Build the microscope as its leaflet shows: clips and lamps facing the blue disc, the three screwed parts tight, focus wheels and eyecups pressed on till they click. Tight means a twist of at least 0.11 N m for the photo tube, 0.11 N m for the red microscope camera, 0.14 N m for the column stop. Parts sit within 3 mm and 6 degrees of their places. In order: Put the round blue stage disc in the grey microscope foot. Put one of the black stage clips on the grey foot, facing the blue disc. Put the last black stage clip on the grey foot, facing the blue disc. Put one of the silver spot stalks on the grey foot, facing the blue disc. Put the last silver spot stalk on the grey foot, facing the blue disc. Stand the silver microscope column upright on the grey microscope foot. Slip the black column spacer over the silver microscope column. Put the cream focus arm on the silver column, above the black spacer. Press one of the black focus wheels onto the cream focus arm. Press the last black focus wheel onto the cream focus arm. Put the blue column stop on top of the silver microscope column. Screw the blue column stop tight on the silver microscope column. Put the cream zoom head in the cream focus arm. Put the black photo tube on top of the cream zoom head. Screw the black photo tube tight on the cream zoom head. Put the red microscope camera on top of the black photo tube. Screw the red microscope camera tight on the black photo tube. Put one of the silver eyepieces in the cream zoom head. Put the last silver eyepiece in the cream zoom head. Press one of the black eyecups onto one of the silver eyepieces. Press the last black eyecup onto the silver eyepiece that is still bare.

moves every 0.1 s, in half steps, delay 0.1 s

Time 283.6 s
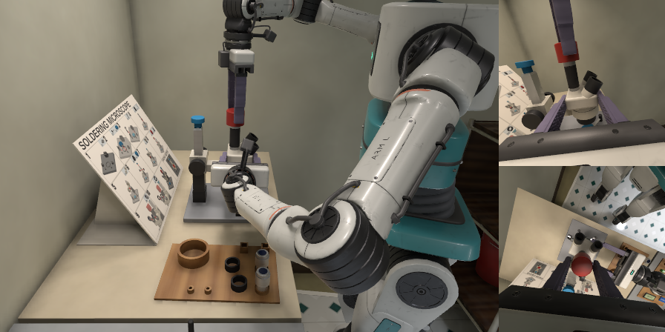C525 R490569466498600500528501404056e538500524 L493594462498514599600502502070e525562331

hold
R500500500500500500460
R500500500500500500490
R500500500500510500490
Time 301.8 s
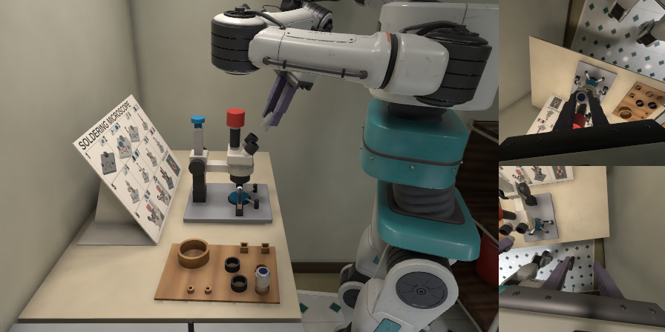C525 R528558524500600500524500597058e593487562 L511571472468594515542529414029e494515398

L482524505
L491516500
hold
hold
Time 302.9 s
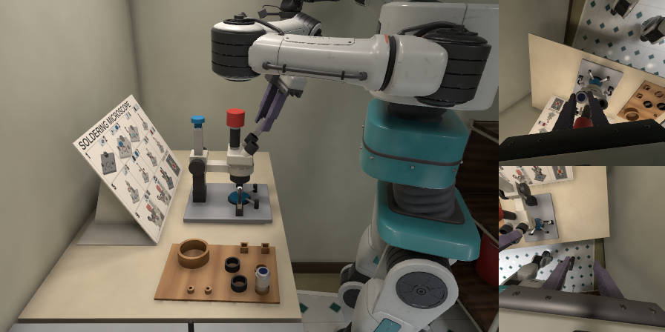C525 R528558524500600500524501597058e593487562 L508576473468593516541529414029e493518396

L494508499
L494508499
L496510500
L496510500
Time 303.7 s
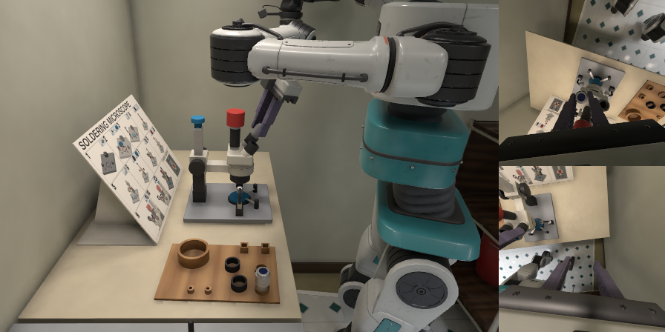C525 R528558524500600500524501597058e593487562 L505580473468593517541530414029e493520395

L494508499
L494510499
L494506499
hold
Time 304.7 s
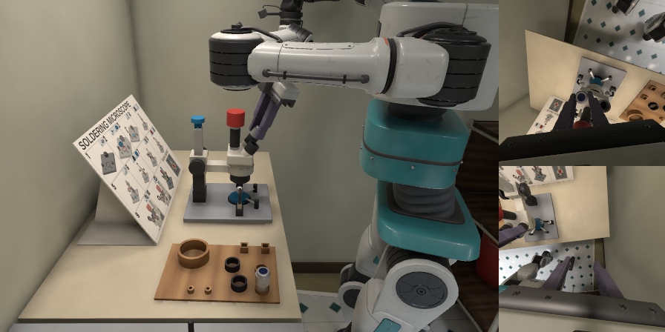C525 R528558524500600500524501597058e593487562 L504582473469593517541530414042e493521394

hold
R500500500
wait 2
L509476495
L517452488
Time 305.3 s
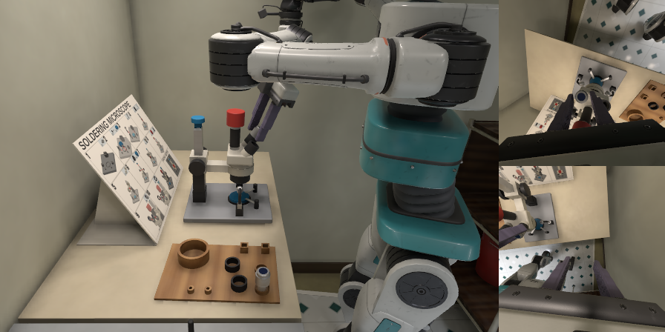C525 R528558524500600500524501597058e593487562 L504581473469593517541530414041e493520394

L517450473498502499500
L514466451497504496508
L506498417493510492500
L499528385485520484500
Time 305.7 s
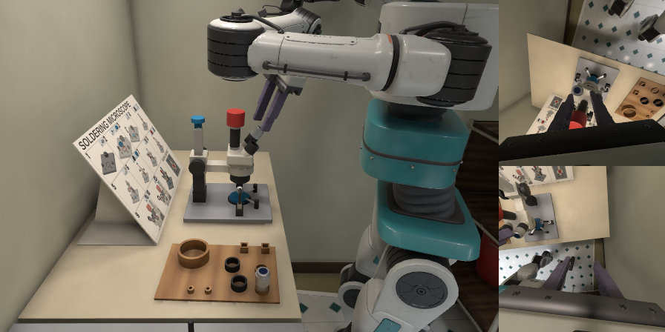C525 R528558524500600499524501597058e593487562 L507572464470594517539528412041e491517384

L493546373482528476500
L491554372481534474500
L489558373480538471500
L488556375483538470500
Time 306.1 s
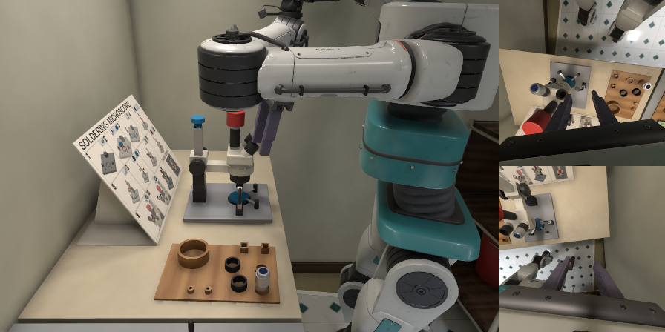C525 R528558524500600499524501597058e593487562 L506583437490599509521511403049e495523354

L487556377486536469500
L489558378487536467500
L490558380490536469500
L492556386492536470500
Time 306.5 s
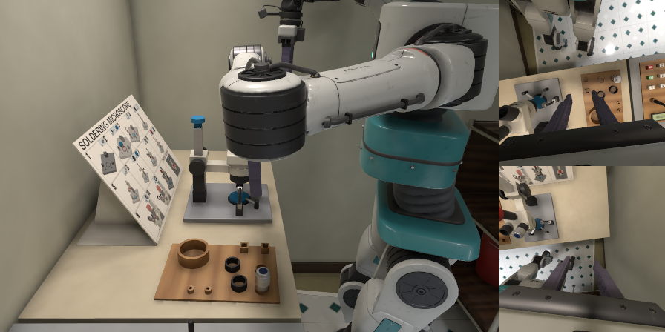C525 R528558524500600499524501597058e593487562 L503595409516599499494500400049e506528334

L497554397494528475500
L500552414497520483500
L504550435498514490500
L508548455498508495500
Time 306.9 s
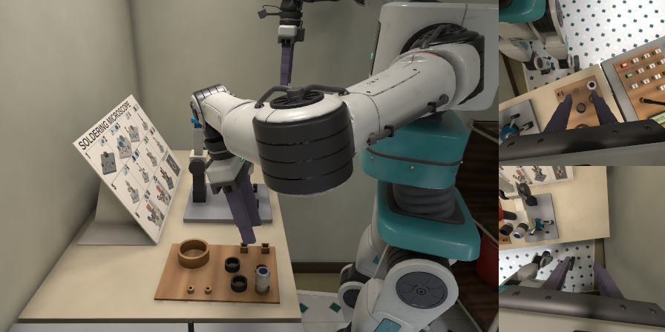C525 R528558524500600499524501597058e593487562 L502607388532595492475500403049e513531326

L508542473
L507532490
L505516498
L502504501
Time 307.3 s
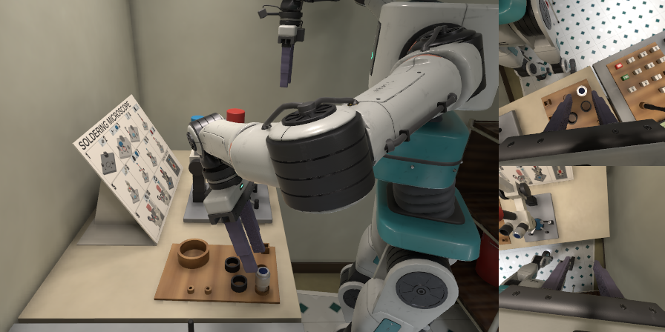C525 R528558524500600500524501597058e593487562 L504616383533594491473500404049e515533325

hold
hold
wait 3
L505516498
L511532496
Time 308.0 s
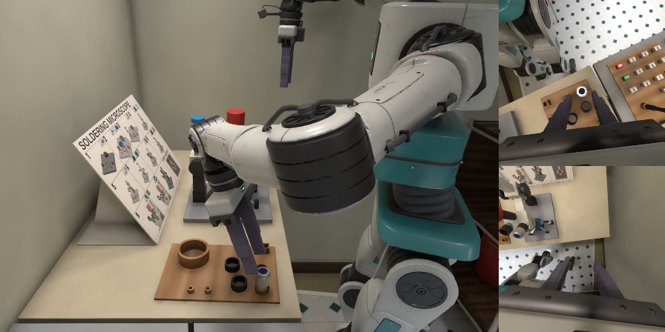C525 R528558524500600500524501597058e593487562 L504616383533594491473500404049e515533325

L513536495500498500500e499502502
L512532497e499502502
L508524497
L508518497
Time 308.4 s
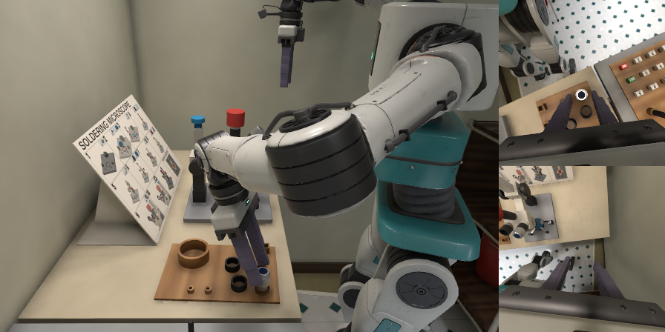C525 R528558524500600500524501597058e593487562 L507624382533594491474500403049e515534325

L504510497
L502504501
hold
L500500500500500500460
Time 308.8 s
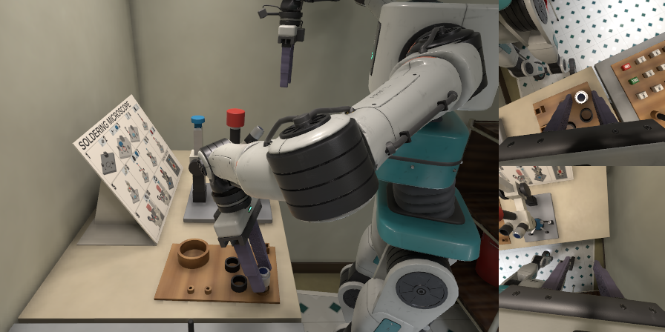C525 R528558524500600500524501597058e593487562 L508626382533594491474500403049e515535325

L500500500500500500460
L500500500500500500460
L500500500500500500460
L500500500500500500471
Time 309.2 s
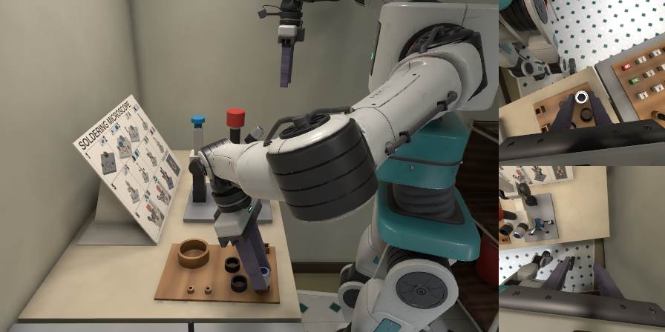C525 R528558524500600500524501597058e593487562 L508626382533594491474500403029e515535325

hold
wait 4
L499472502
L501442512
L503422541501494507500
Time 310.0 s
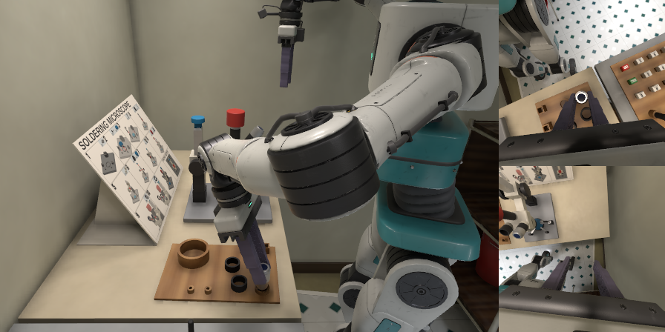C525 R528558524500600500524500597058e593487562 L508619383532594491474500403029e515533324

L505414571500490513500
L507418594501484522500
L509424608503476528500
L511428613505474531500
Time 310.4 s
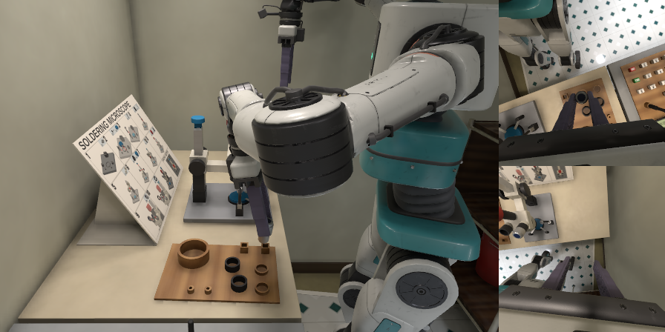C525 R528558524500600500524500597058e593487562 L509601402517598495487497401029e508530332

L511430613507474532500e441478585
L512432616510472531500
L511432618512472532500
L510432615512474530500
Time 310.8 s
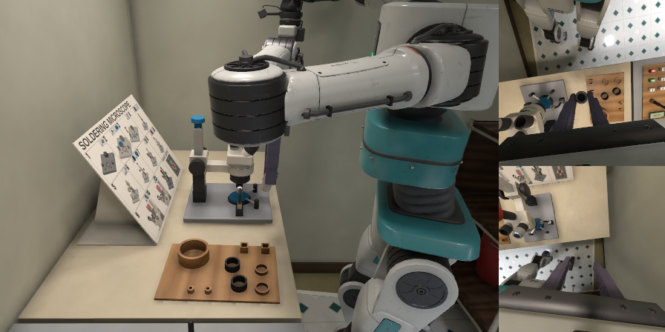C525 R528558524500600500524500597058e593487562 L512586428492600502507503400029e495524356

L508436610513474528500
L506444600513480524500e487456618
L501456589509486518500e500436595
L490478573507492510500e506450567
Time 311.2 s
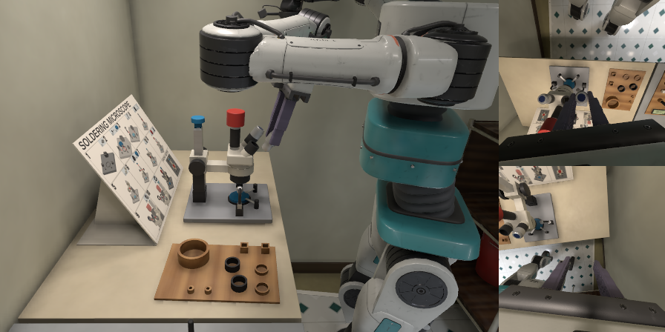C525 R528558524500600500524500597058e593487562 L513573451473596507521513403029e491513382

L480498557505496504500
L477512531
L481522507
L489516499
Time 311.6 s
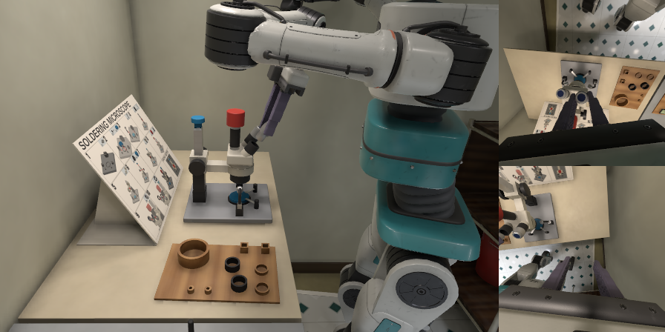C525 R528558524500600500524500597058e593487562 L509575458471595508523515404029e492513387

hold
hold
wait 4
L498500499
L496504498
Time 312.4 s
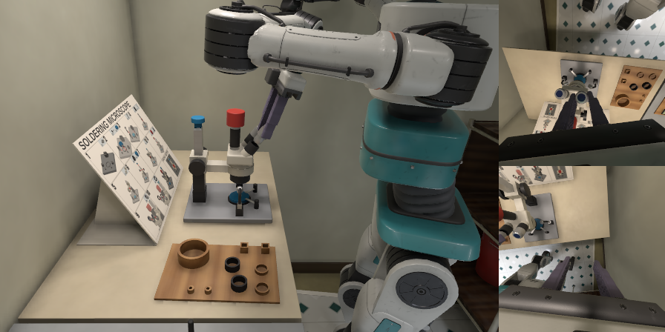C525 R528558524500600499524501597058e593487562 L508576458471595509523515404029e492513387

L495508497
L494508499
L494508499
L494510499
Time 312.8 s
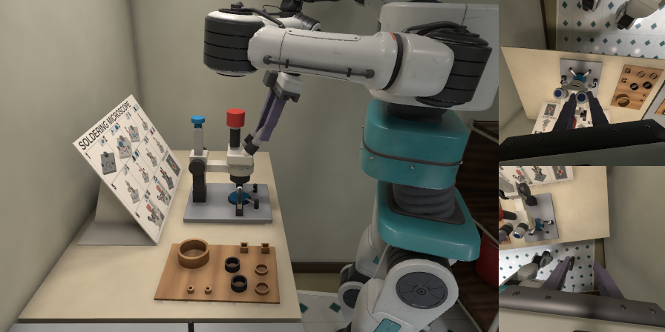C525 R528558524500600500524501597058e593487562 L507578458471595508523515404029e492514386

L496510500
L494508499
L494508499
L494508499
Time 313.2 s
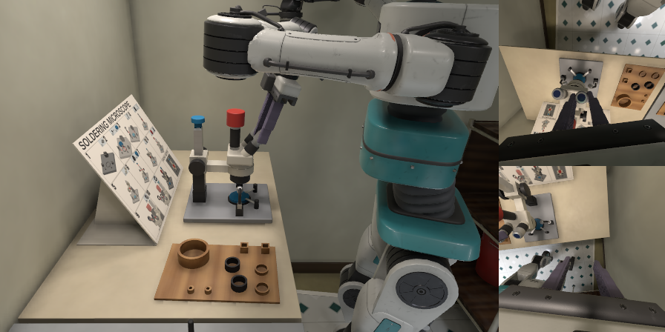C525 R528558524500600500524501597058e593487562 L506580458471595509523516404029e491515385

L494508499
L494508499
L494510499
L494506499
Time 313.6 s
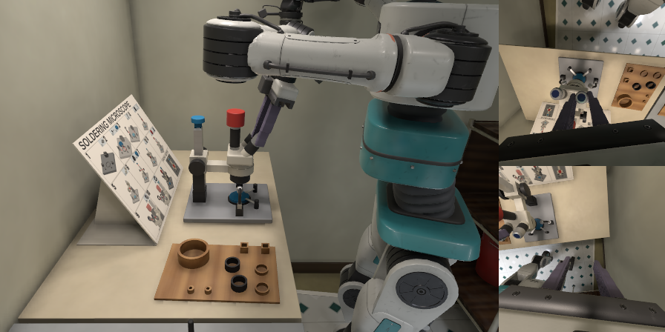C525 R528558524500600500524501597058e593487562 L504582458471595509523516404029e491516385

hold
hold
L498502499500500500515
L498502499500500500512
hold
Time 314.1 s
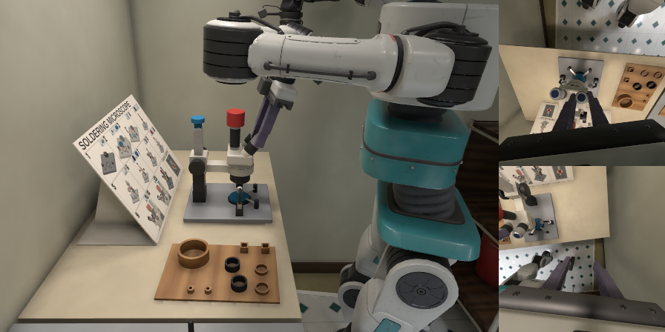C525 R528558524500600500524501597058e593487562 L504582458471595509522516404029e491516384

hold
hold
hold
hold
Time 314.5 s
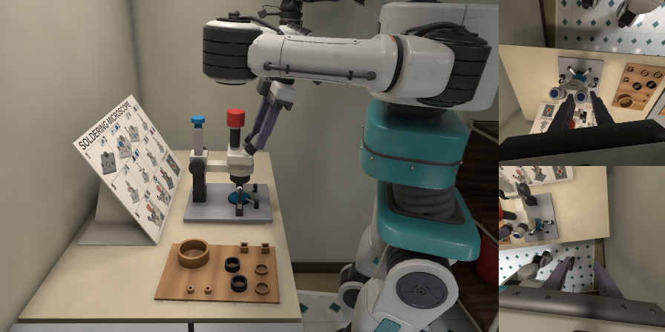C525 R528558524500600500524501597058e593487562 L504582458471595509522516404041e491517384

hold
L509474500
L518448495
L530446479498500499500
L538460461498502495511
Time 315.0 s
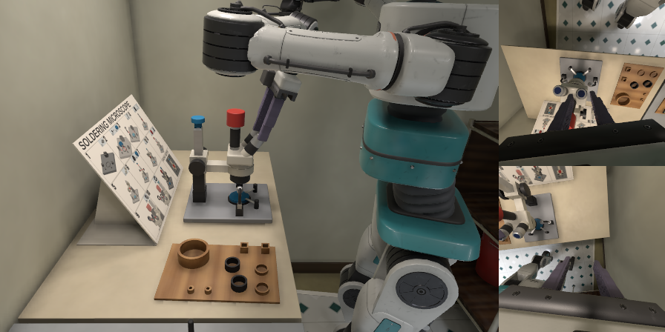C525 R528558524500600499524501597058e593487562 L508574456471595509522515404041e492512384

L537494429495506487500
L530530399492512479500
L509552387490516473500
L486560388490518469500
